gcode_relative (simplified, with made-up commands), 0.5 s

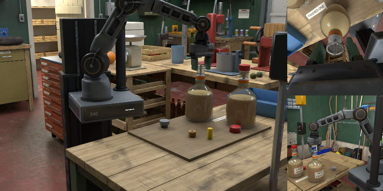R 312 417 253, 0 1 -100, 0 -100 -1, 55. Camera 1564 -403 497, -89 38 -25, 40 92 0

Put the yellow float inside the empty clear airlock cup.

G91 G1 X70.8 Y-7.5 Z-3.6 A0.0 B0.0 C0.0 S36.4
